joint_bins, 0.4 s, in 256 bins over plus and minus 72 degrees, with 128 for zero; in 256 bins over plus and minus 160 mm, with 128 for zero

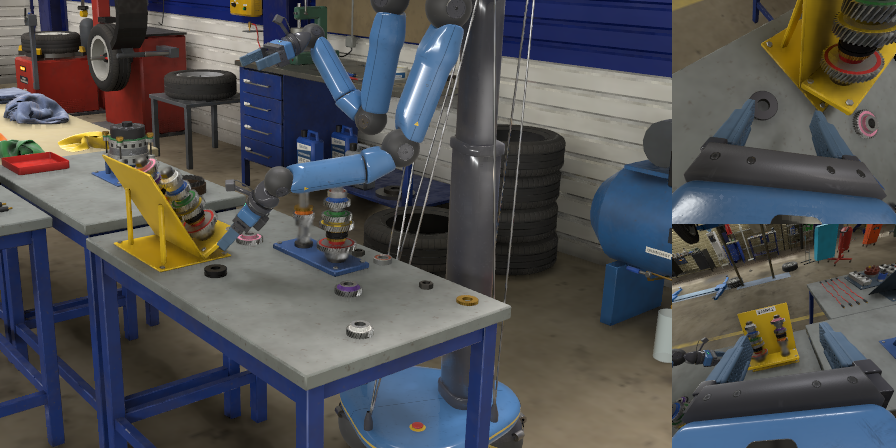R joints 49 3 141 60 -92 148, 460 -356 494, 91 28 -31, 30 -95 0, 94. L joints -3 12 72 32 -53 144, 611 91 102, 50 -45 -74, -50 -85 18, 78. Torso joints 805. Base. Camera 951 2256 815, -27 -92 -30, -96 28 1

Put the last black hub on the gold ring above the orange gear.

128 128 128 128 128 128 255 123 143 95 117 151 124 212 128 128 128 128
